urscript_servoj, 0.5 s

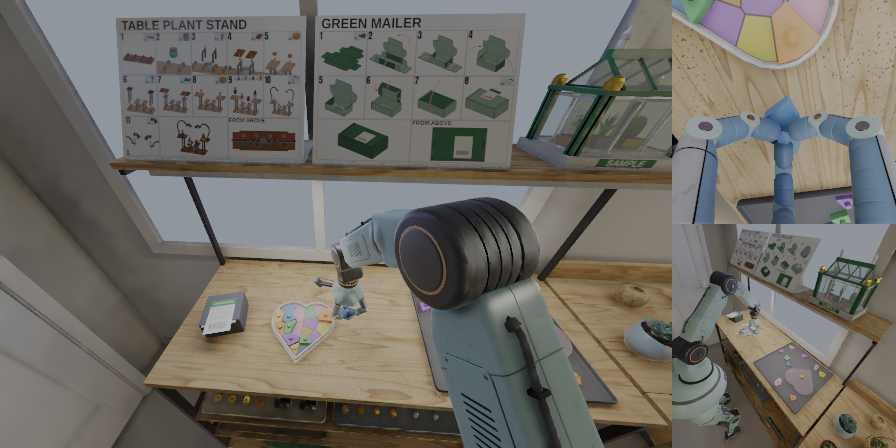R joints -23 36 98 -4 43 68, 475 206 82, 0 -2 -100, 74 -67 1, 9, tips 0 -12 132, 11 6 132, -11 6 132. Torso joints 313. Base. Camera 57 216 722, 81 5 -58, 6 -100 0
servoj([-0.4098, 0.6202, 1.7077, -0.0675, 0.7476, 1.1952])
rq_move(239)
set_thumb([0.000, -0.012, 0.132])
set_index([0.011, 0.006, 0.132])
set_middle([-0.011, 0.006, 0.132])
set_torso([0.313])
set_base([0.000, 0.000, 0.0000])

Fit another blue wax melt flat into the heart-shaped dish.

servoj([-0.6160, 0.8908, 1.1930, -0.0671, 0.9904, 0.9893])
rq_move(255)
set_thumb([0.000, -0.007, 0.128])
set_index([0.003, 0.002, 0.126])
set_middle([-0.002, 0.001, 0.126])
